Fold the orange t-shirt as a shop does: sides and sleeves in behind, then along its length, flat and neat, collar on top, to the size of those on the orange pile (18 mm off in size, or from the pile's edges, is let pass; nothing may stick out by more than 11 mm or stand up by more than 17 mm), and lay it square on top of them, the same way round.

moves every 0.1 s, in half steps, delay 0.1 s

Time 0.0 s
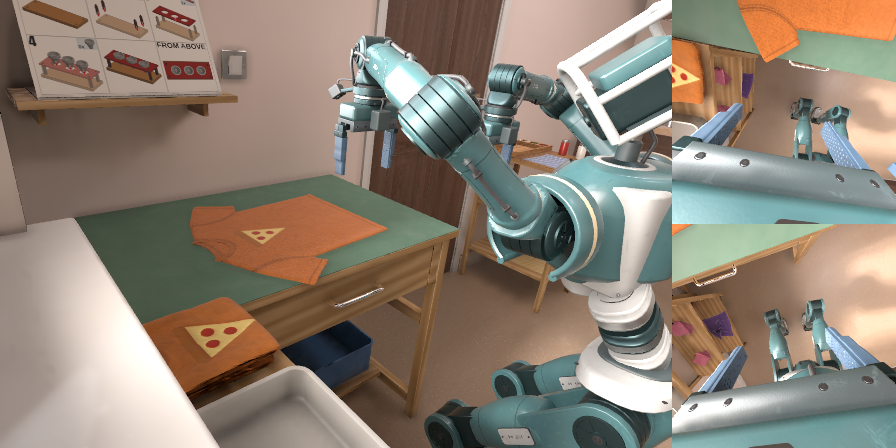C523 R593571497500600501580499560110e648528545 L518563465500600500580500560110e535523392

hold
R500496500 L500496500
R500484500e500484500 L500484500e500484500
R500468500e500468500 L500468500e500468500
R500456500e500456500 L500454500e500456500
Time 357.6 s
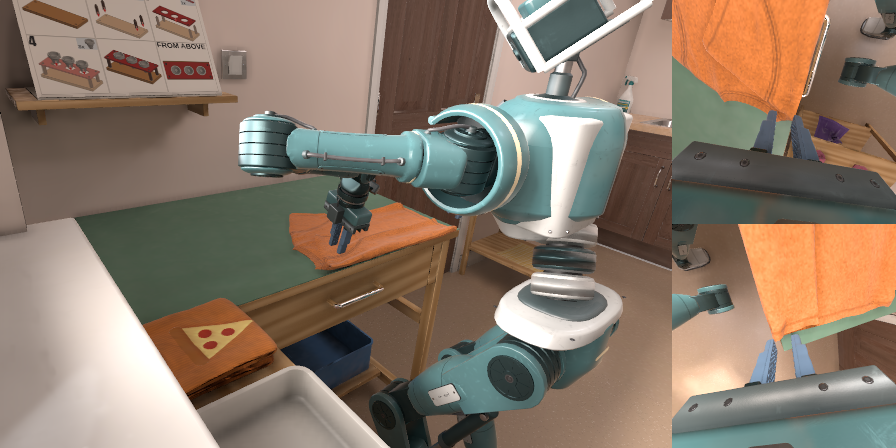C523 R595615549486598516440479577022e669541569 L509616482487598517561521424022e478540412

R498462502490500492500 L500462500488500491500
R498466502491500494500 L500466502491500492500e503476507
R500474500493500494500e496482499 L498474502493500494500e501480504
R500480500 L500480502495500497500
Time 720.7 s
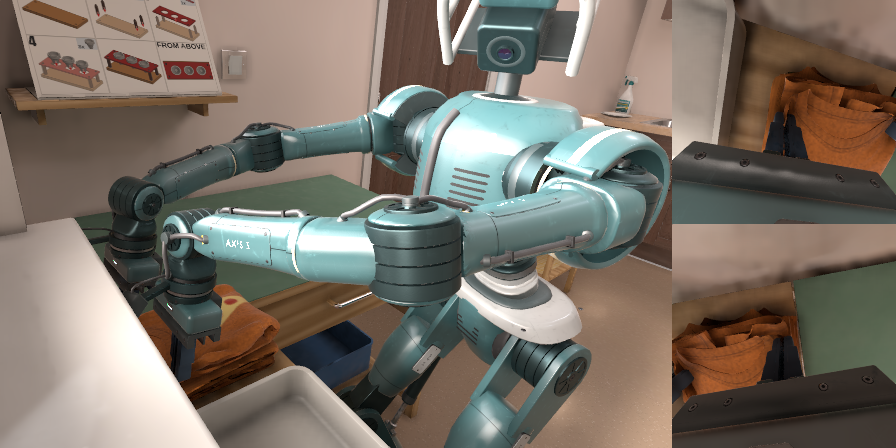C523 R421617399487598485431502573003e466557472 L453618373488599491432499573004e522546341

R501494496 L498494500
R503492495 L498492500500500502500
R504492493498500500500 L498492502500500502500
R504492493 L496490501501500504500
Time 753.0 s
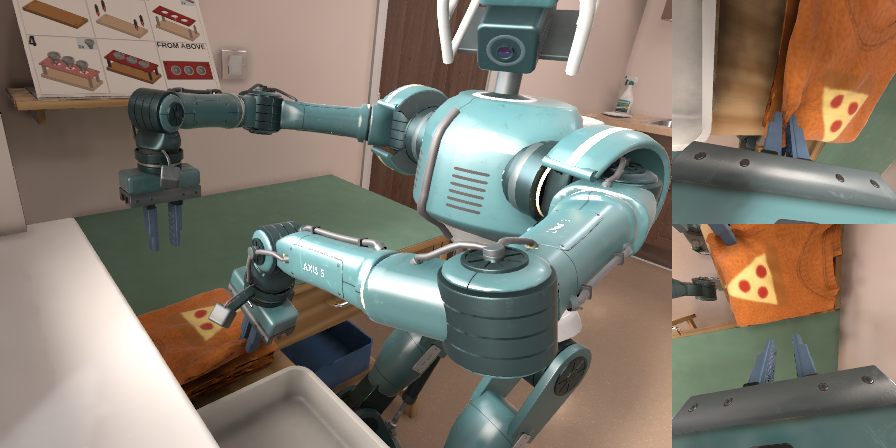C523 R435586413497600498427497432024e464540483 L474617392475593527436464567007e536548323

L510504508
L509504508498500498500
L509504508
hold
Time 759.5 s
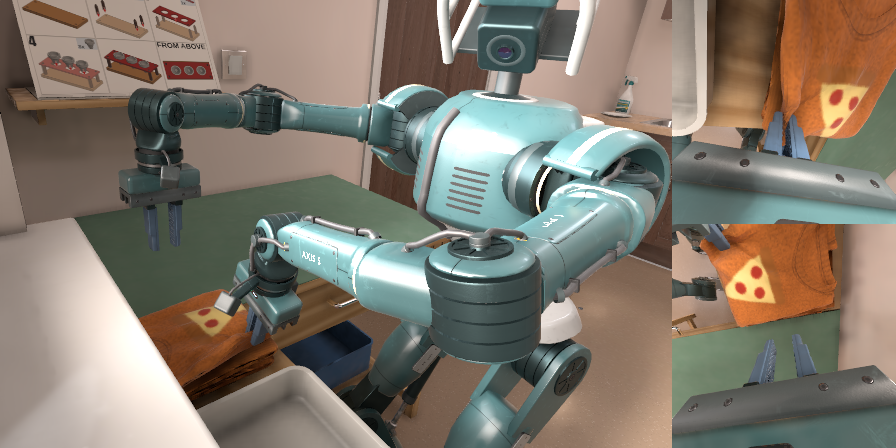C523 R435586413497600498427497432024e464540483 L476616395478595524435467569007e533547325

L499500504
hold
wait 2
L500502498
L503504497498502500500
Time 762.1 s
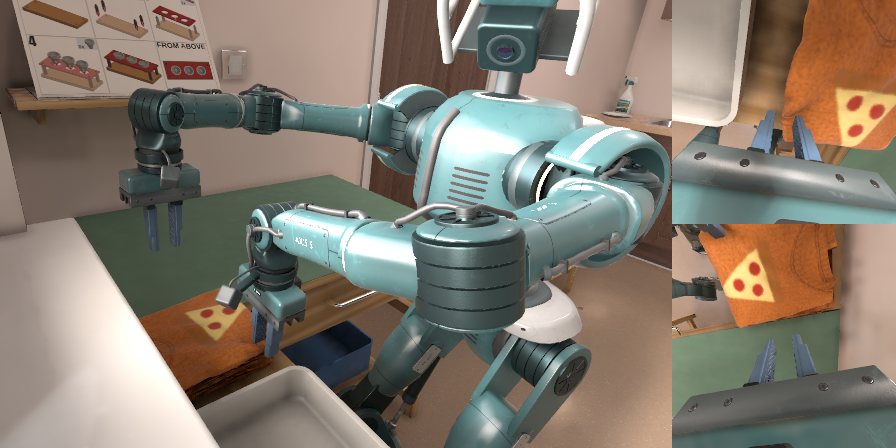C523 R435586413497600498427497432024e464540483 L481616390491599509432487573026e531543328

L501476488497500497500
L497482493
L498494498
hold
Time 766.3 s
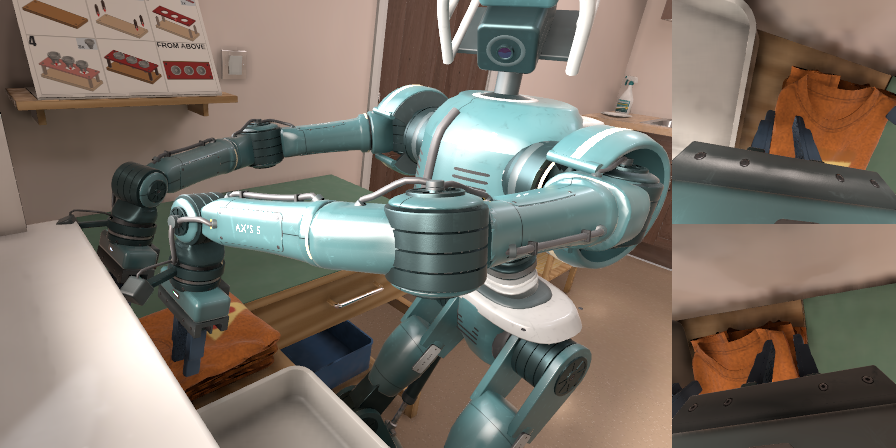C523 R419610394480595476431503572027e465555473 L456611370486599492432496573026e525540335

R502514498 L499512496e497500503
R502516498 L497516495498500502500e497502503
R502516498 L497518495498498502500e497506503
R502516498 L497516495e497508503
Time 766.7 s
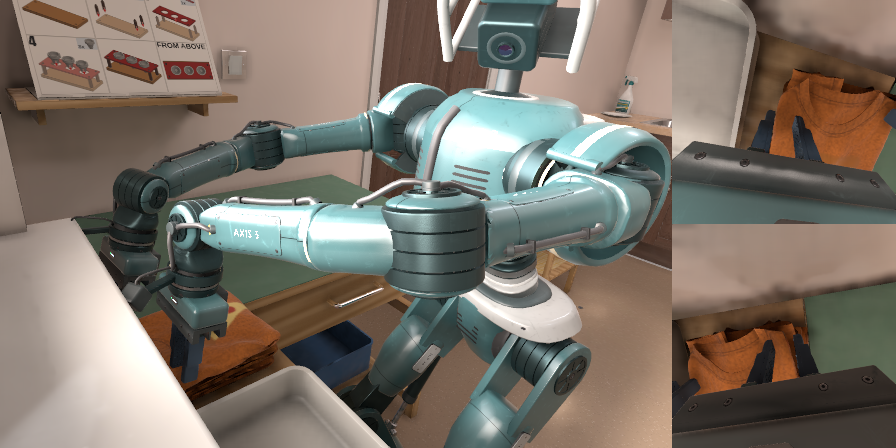C523 R420613393480595476431503572027e466556472 L455613369486599491432497573026e525541336

R500512498 L497512495498500502500
R500512500 L499512496
R500510498502500500500 L498512498
R500508498 L498508498
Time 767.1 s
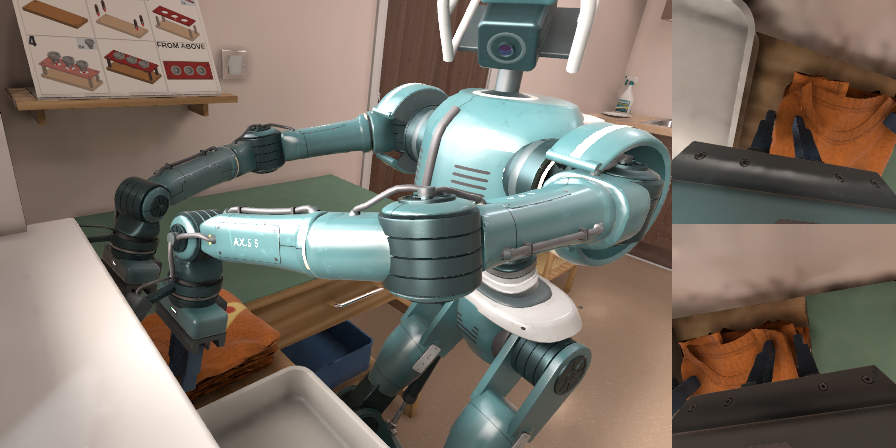C523 R420616393480595476431503572027e466557472 L455617368485598489432498573026e524542336

R502506498 L498506500498500502500
R502504500500502502500
L500504502
R500502500500500500497 L500502500
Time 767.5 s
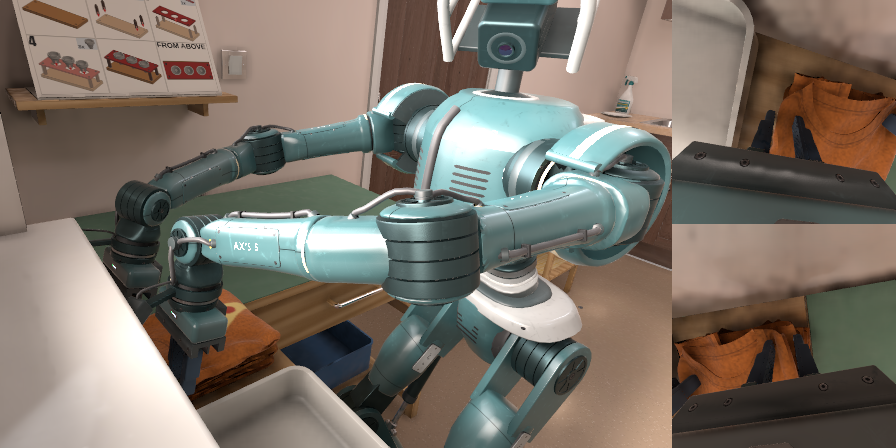C523 R420617393479595477431502572027e466558472 L454618368485598488432498573026e524543337

hold
hold
hold
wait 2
R500500500500500500490 L500500500500500500474
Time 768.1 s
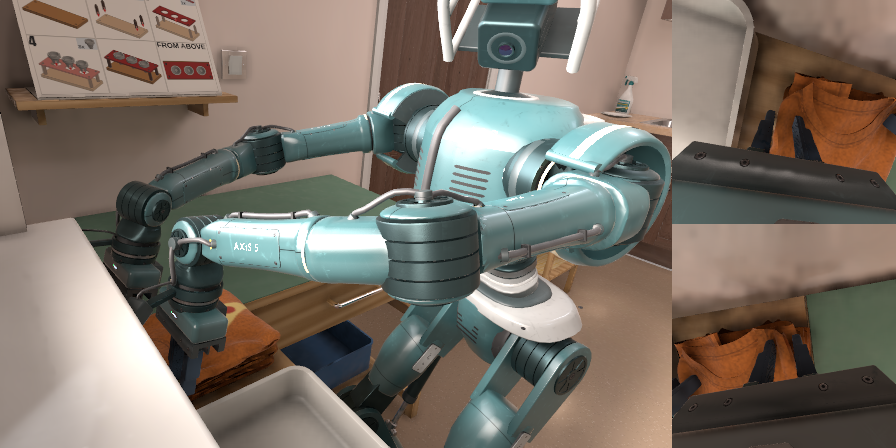C523 R420617393479595477431502572024e466558472 L454618368485598488432498573026e524543337

R500500500500500500490
R500500500500500500490
R498502502502500500493
R498502502502500500494
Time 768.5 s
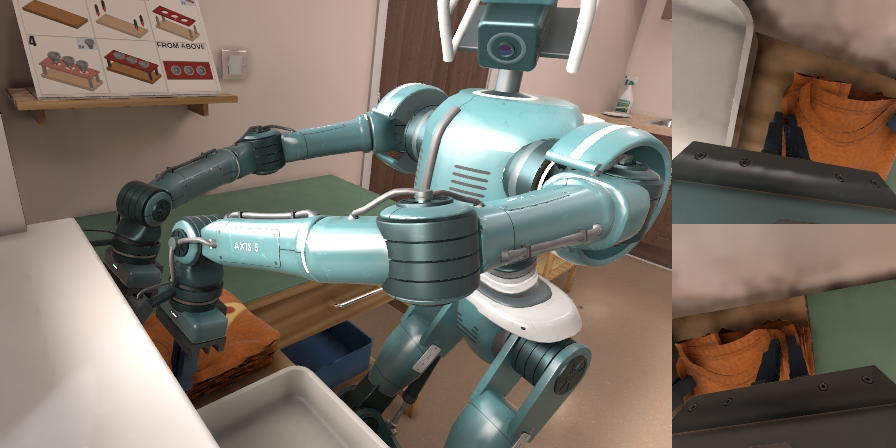C523 R420617393479595477431502572008e466558472 L454618368485598488432498573004e524543337

hold
hold
hold
hold
hold
hold
hold
R500502500
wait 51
R498500500
L498498500
R500496500498500500500 L498496500
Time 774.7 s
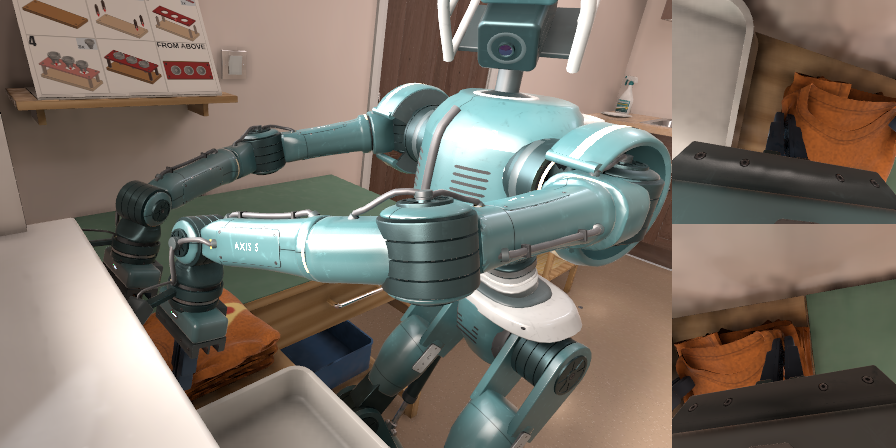C523 R420617393479595478431502572004e466558471 L454618368485598488432498573003e524543337

R500494500 L498494502
R500492500 L497492503500500502500
R500490498 L495490503
R500490498498500500500 L493490503502502502500
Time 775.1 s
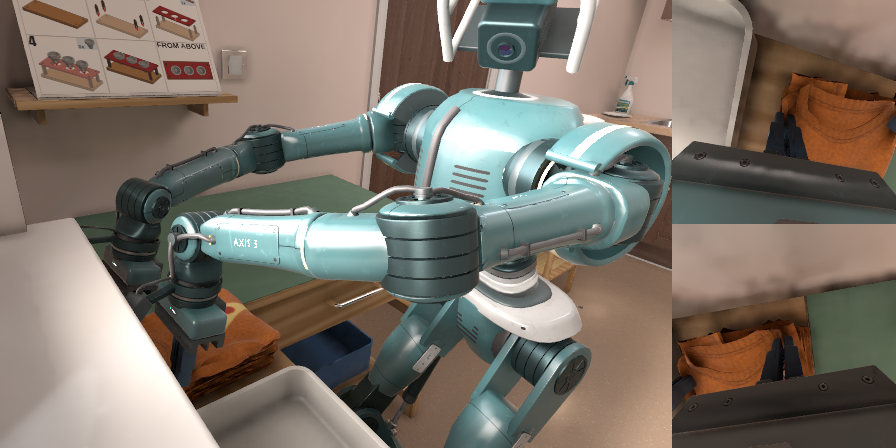C523 R420616393479595477431503572004e466557472 L454617368484598488432498573003e524542337

R498492500 L493490503501502504500
R498494502498500500500 L493492503499500504500
R498494502 L491492502497500503500
R495494503498498500500 L489492502497500503500
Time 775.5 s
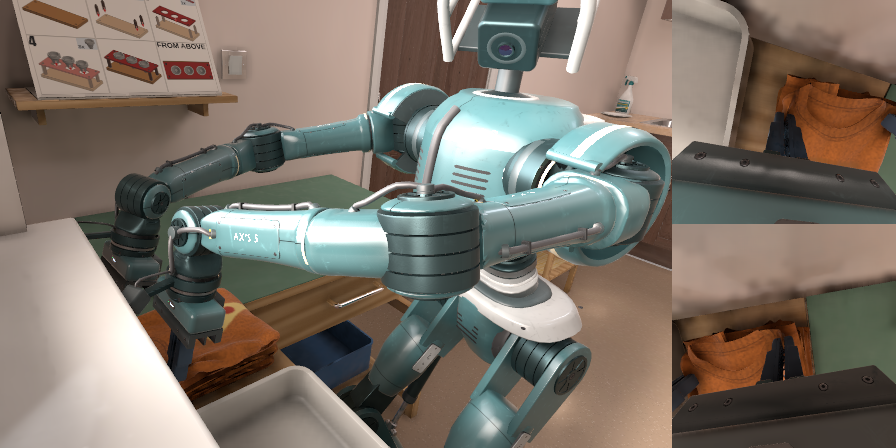C523 R420614393480595476431504572004e466557472 L452615369482598488432496574003e524542337

R495494505 L489494502499500504500
R495496505498500502500 L489496502499500504500
R495498503498500502500 L489498502499500504500
R495500503 L490500500497500503500
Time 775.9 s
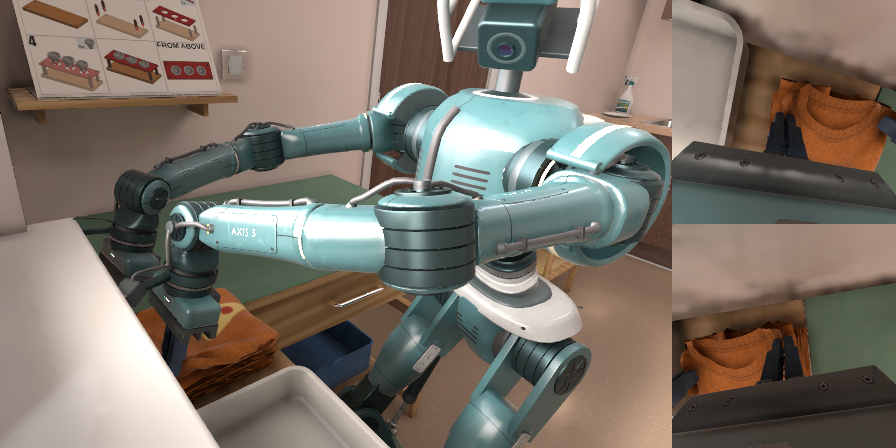C523 R419613394479594474431504572004e466557474 L450613369479597487433495574003e523541338

R496502501498500500500 L490502498497500503500
R496504501 L492502498497500503500
R496504501498500502500 L492504498
R496504501 L492504498500500502500
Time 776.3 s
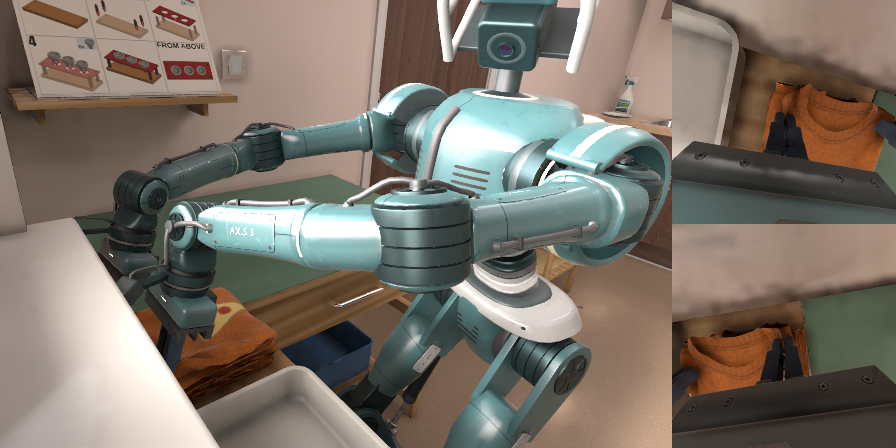C523 R418613394479594473431505572004e466557474 L448614369477596485433495574003e523541339

R496506501 L492506498500500502500
R498506502 L494504499498500502500
R498504500 L496504499
R498502502 L498502500500500502500
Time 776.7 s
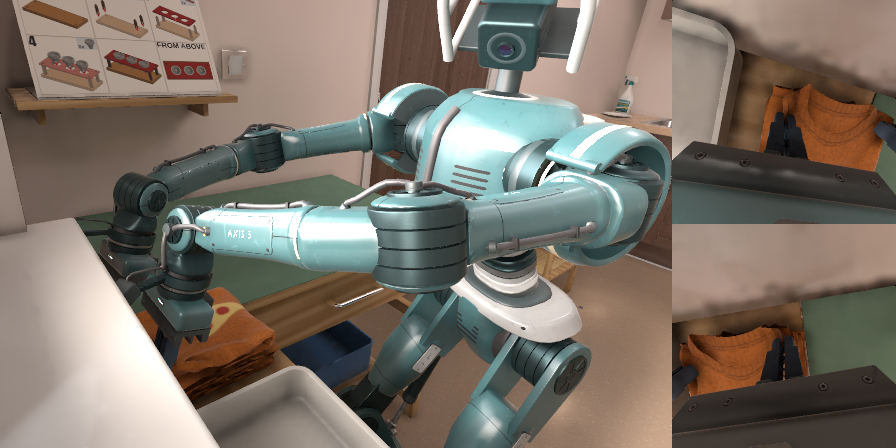C523 R418614395479594473430505572004e466558475 L447615369476596484433495574003e522542340

R500502500
hold
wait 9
L500502500
R500502500 L500504498
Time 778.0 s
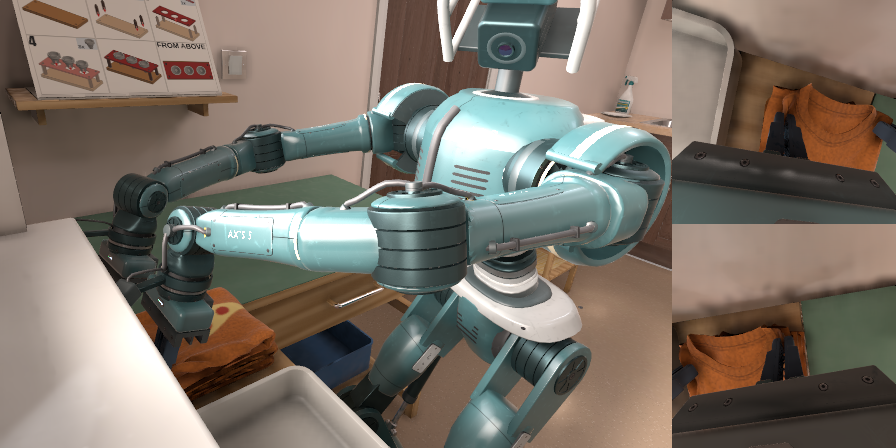C523 R418615395479594473430505572004e466558475 L447615369475596484433495574003e522542340

R500504498 L500506498
R500506498 L501506496
R498504498 L501506496
R498504498 L500506498
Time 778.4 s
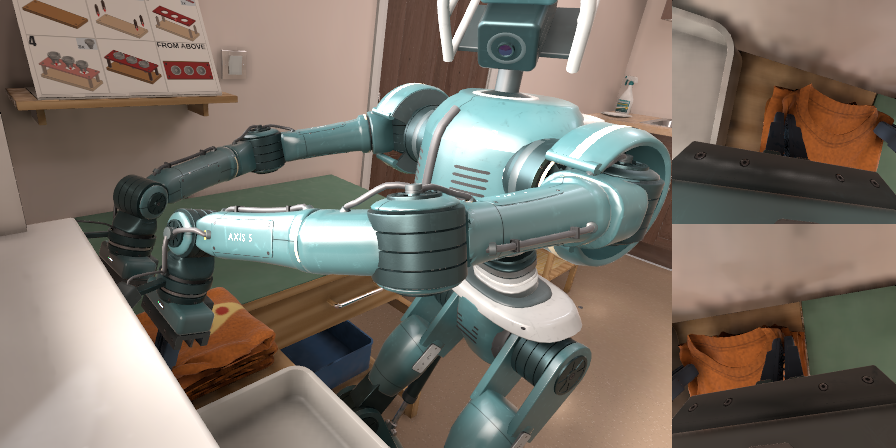C523 R418615394479594473431505572004e466558474 L447616368475596484433495574003e522543340

R500504498 L500506498
hold
R500502498500500502500
hold
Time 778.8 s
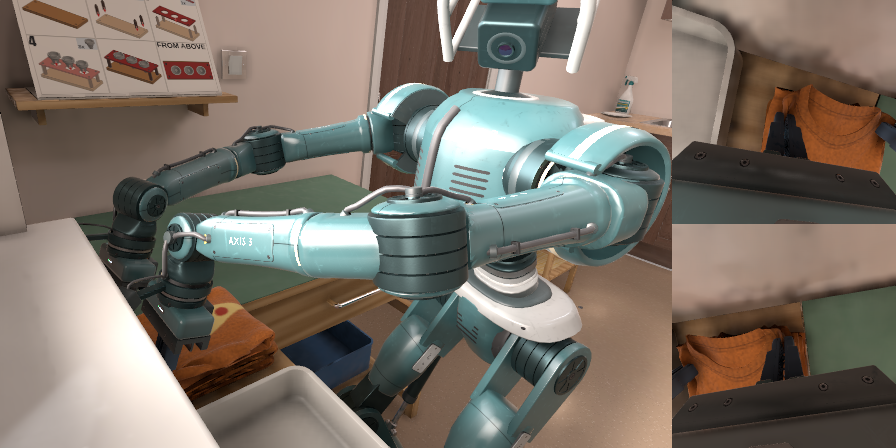C523 R417616394479594473431505572004e466559474 L447617368475596484433495574003e522543339

hold
hold
R499500504500498498520 L502500498498500500521
R499500506 L505500497
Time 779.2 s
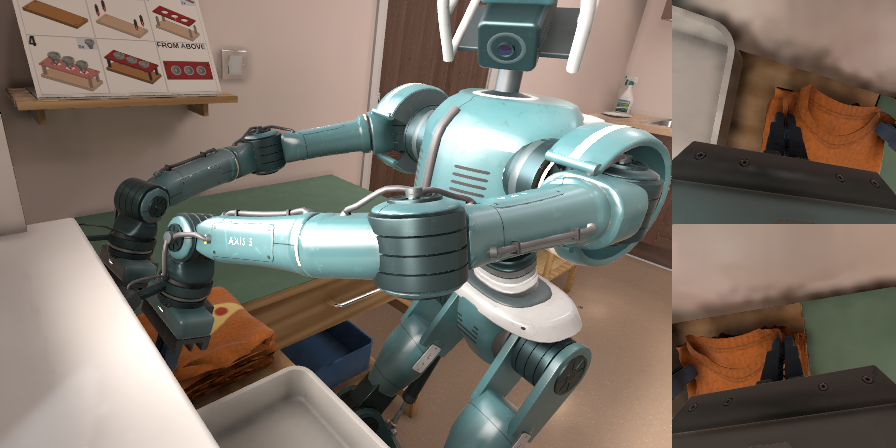C523 R417616394478594472430505572004e466559474 L447617368475596484433495574003e522543339

R494500507 L505500495
R492500507 L508500491
R492500509e498500502 L508500491e506490491
R492500510e495494503 L508500491
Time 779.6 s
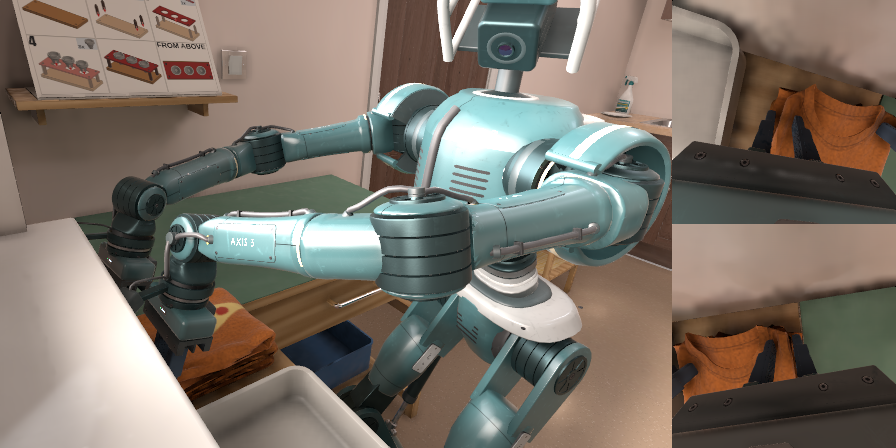C523 R417616395479594472430505571024e466559474 L448617367475595483433496574024e523543338

R492500510 L508498490
R492498510 L510498490
R494494509 L510496490
R494492509 L510494492
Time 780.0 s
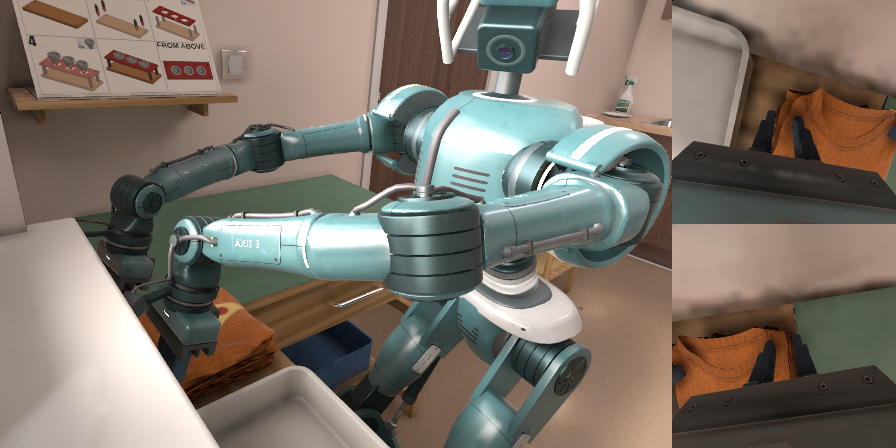C523 R415616397479594472430505571024e465558476 L450617365475595483433495574024e525542336

R496486507 L510488494
R499482506 L509482498
hold
R500496500
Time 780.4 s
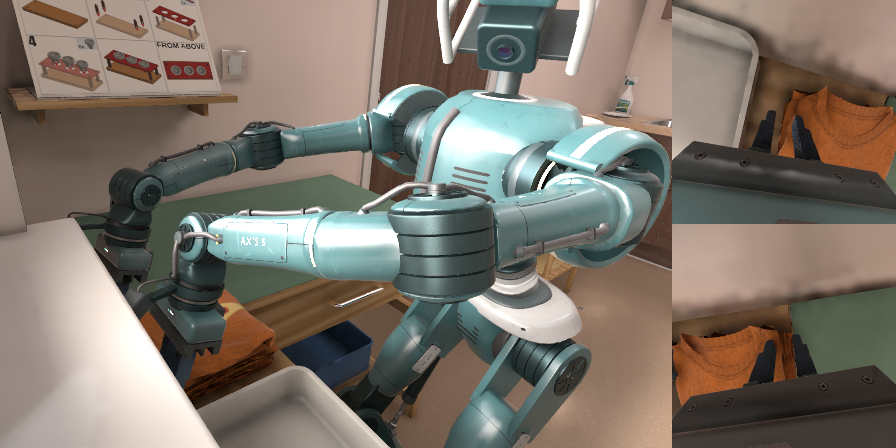C523 R414613399479594473430505571024e465557477 L452614363475595483433495574024e526540334

R500500500 L500500500
L500500500
R500500500502500500476 L500498500500500500476
R502496500 L502496500500502500500
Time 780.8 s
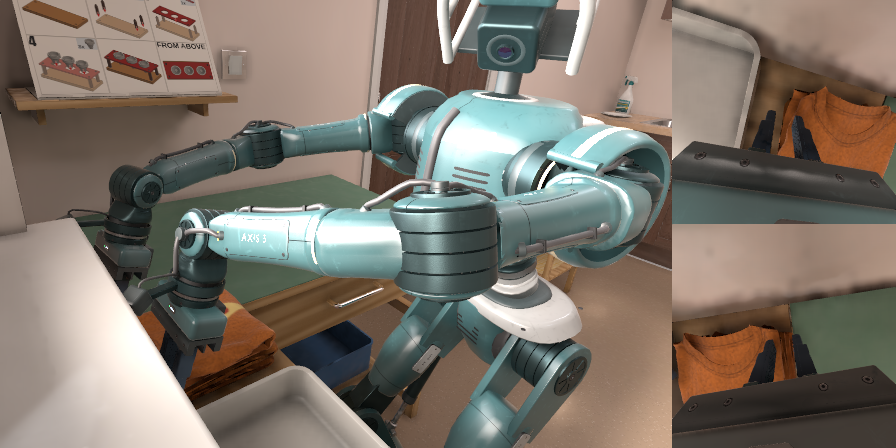C523 R414613399479594473430505571024e465556477 L452614363475595483433495574024e526540334

R503492503502498500500 L502494502500504498500
R505488505502494500500 L503488503498506498500
R507486506504492499500 L505484505498508498500
R509480506506490499500 L507480508498510498500
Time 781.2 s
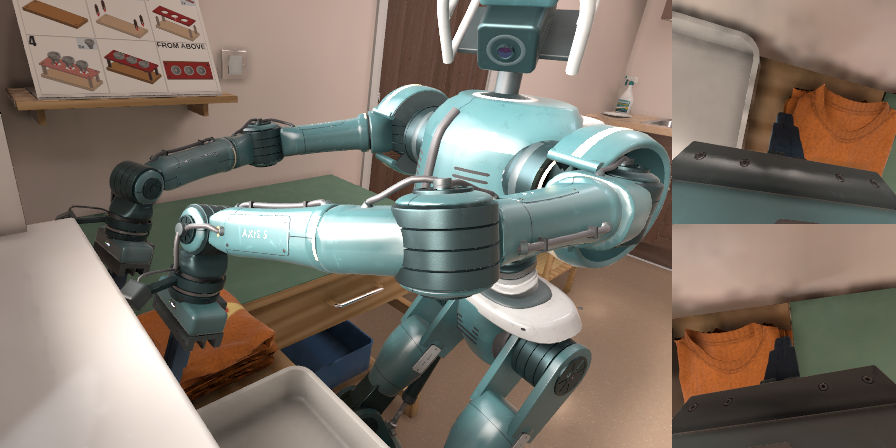C523 R415611400479594474428504569000e465556478 L453612364476596484435497576000e527539333

R511476506506488501500 L507476508499512496500
R510474508506488501500 L507474508499512496500
R512476509506488499500 L506476510499512496500
R513478507506488499500 L506478510499512496500e499480504
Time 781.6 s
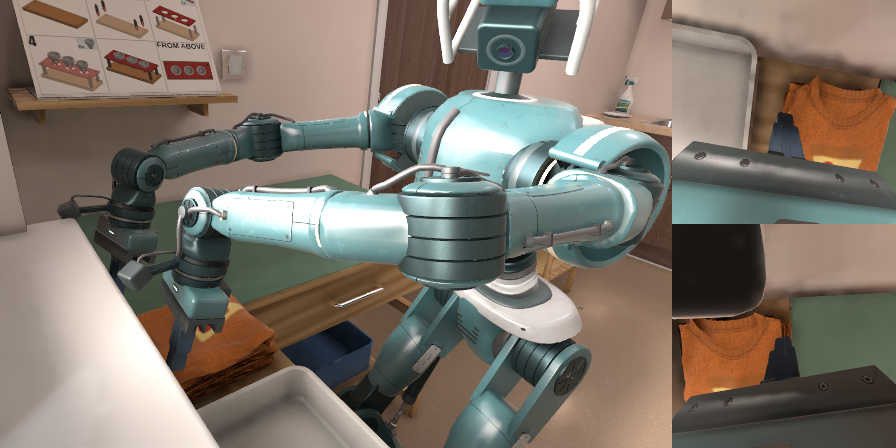C523 R417606401481595476423500563000e465553479 L454607366477596485442499581000e527536333

R510478508506488501500 L508478510499512494500
R510480508506488501500 L508478510497512493500
R513482507506486501500 L508480510497514495500
R513482507506482499500 L506482510499518496500
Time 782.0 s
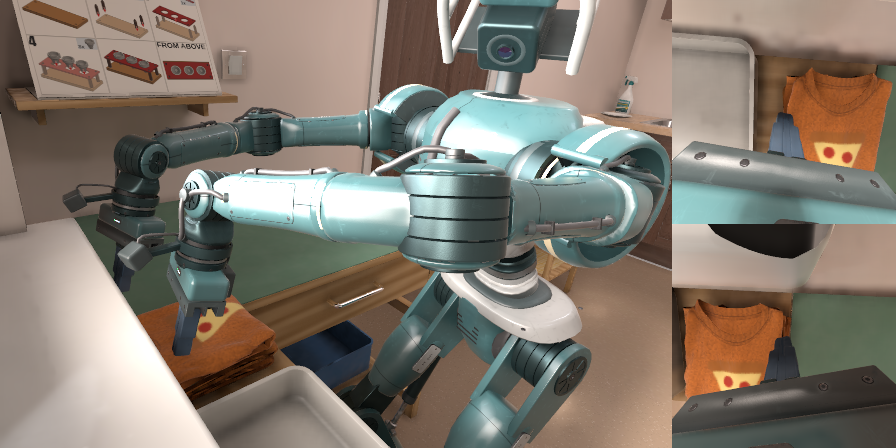C523 R420601403483596479417497556000e464550480 L456602368479597486450502586000e527533333

R512482509506476499500 L506484510499524494500
R513482507506472501500 L508484512499528494500
R515484507508470502500 L508484512499532494500
R515484507508468500500 L508484512499532494500
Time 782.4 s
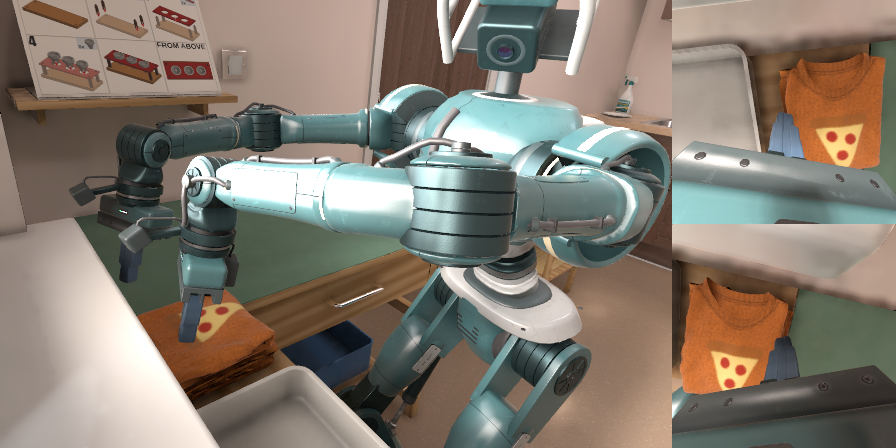C523 R422598404486597481408494540000e464549481 L457598370481597489466504594000e528531333

R515486507508466500500 L506486511500532492500
R513486507506466501500e499488504 L506486511498532491500
R515486507506468501500e498484502 L505486513497534493500
R515484507506468499500 L507484514499534494500
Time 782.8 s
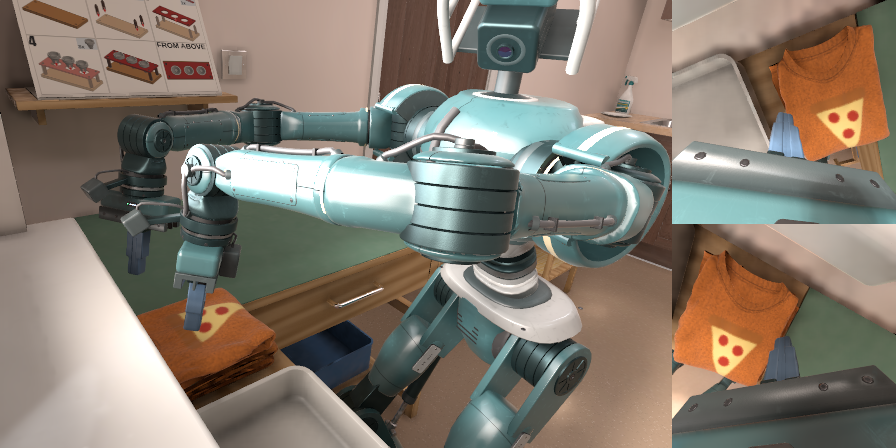C523 R426594406490598483402493516000e464547482 L459595372484598492490507599000e528531333

R515486507508468500500 L507486514499532494500
R515486507508468502500 L505486513499532494500e499490504
R517488506506466501500 L507488514499532494500e496488507
R517488508506466499500 L507488514498532491500
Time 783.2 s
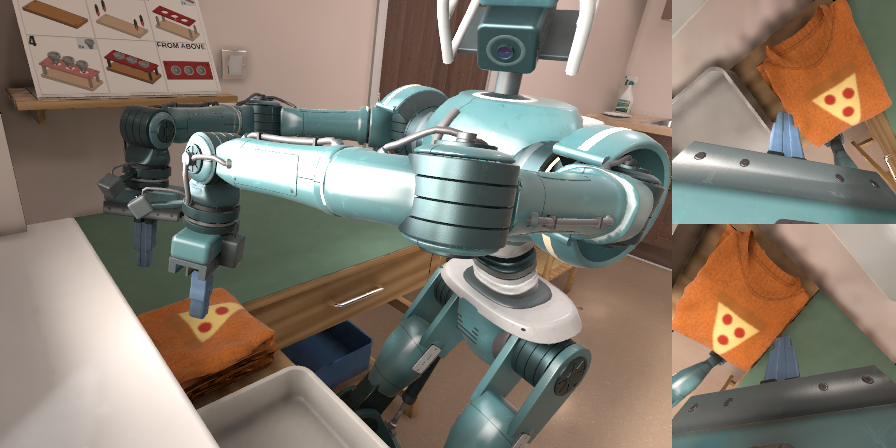C523 R429591407493599487401492492000e464544482 L460592375486599495515507599000e528530334

R515488505508468500500 L507488516498534491500
R515488505508468502500 L505488515499534494500
R517488506506468501500 L505490513499532494500
R517490506506468499500 L507490516499532494500
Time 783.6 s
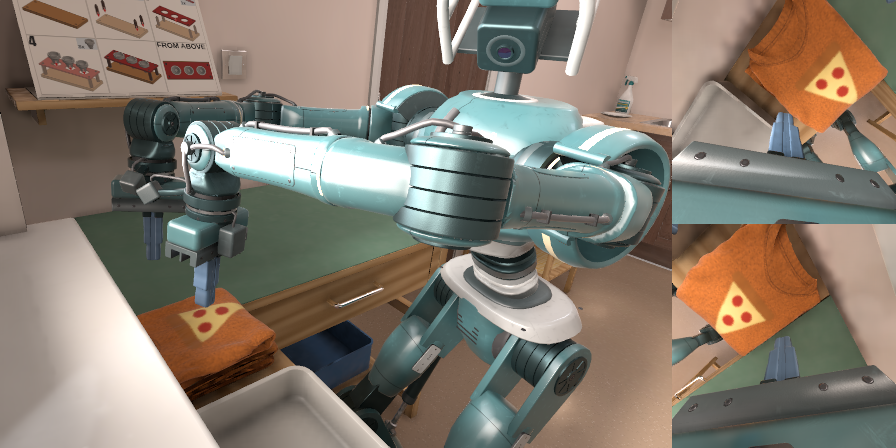C523 R432589409495599490406492468000e464543482 L461590378490599497539507592000e527529335

R517492506508468500500 L506490518499532494500
R519492506508468500500 L506492518500532492500
R517492506506468501500 L504494517498532491500
R515494505506472501500 L505496515499528494500
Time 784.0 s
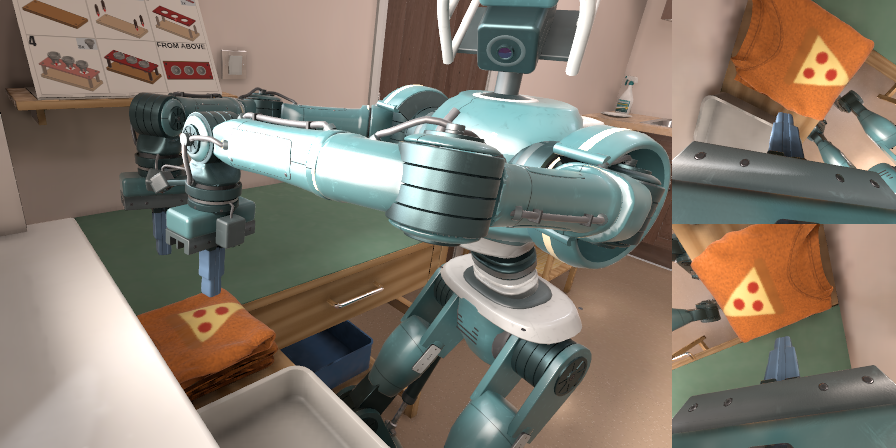C523 R436587410497600495416495446000e464542482 L463588382495600498560505580000e525529337

R511496504506476501500 L505496513499524496500
R510496502504482501500 L505496507498518498500
R508498502502488500500e500488500 L501498506498512498500
Re500492500 Le499494504
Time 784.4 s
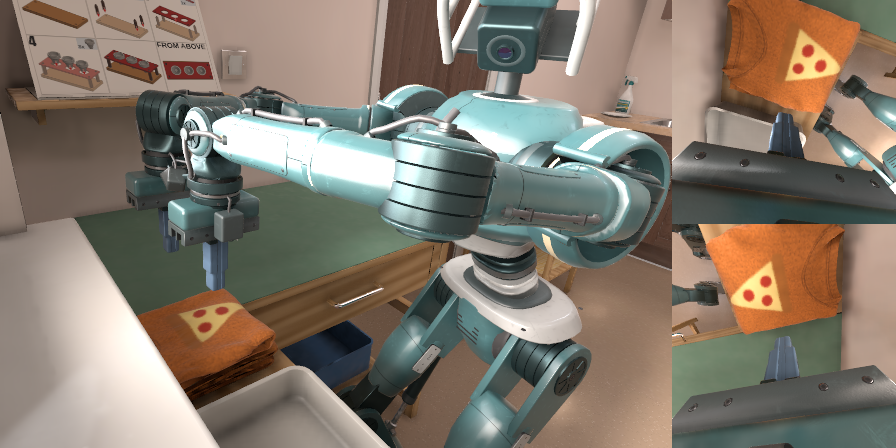C523 R439586411497600498426496433000e464541482 L463587384497600498572504569000e524529339

R500500500500498498500 L500500502
R500500500
R500500500500500500500
hold
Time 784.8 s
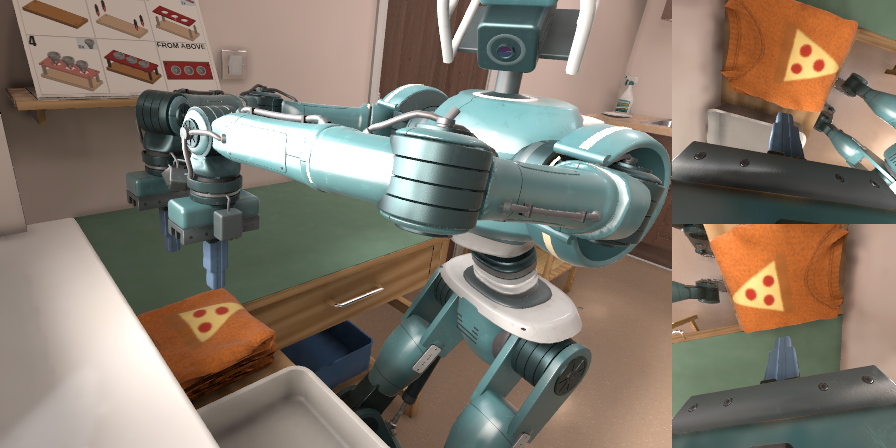C523 R439586411498600498427497432000e464540482 L463587385497600497573504568000e524528340

R502500500 L502500500
R506506501 L505506503502500500500
R513512505498500498500 L509512506
R521520507499500496500 L514520509503500503500
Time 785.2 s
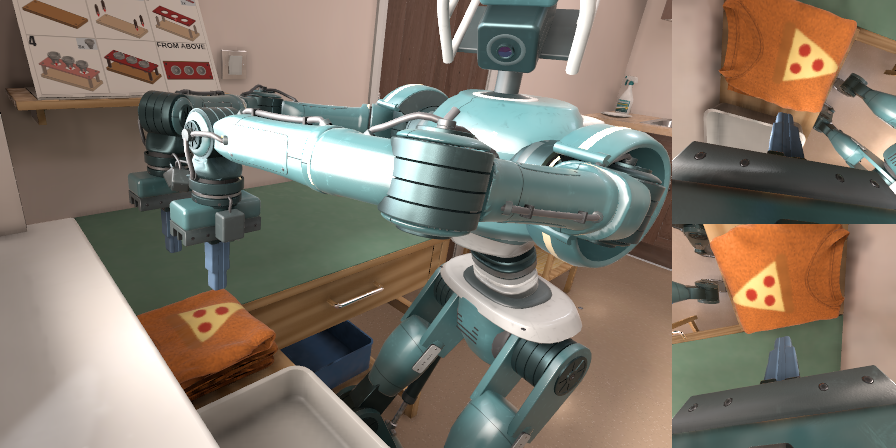C523 R440587411498600498427497432000e464540483 L464588385497600498573503568000e524528340

R527526508497500495500 L519526514505500503500
R535532510497500495500 L525532518505500503500
R538536512495500493500 L526536520505500503500
R538536512495500493500 L526536520507500504500
